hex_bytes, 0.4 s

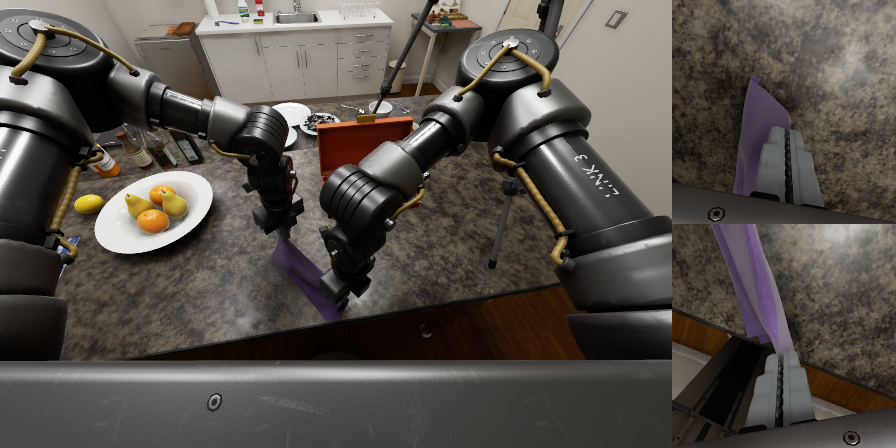R 18 504 171, -5 100 -6, 71 8 70, 2. L -137 504 326, -6 100 -6, 71 8 70, 2. Base. Head 0 54. Camera 602, 0 81 58, 100 0 0

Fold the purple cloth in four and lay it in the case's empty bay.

7FDAD899591880480FF407FCAD199D91A7F07FEF34800800800800800
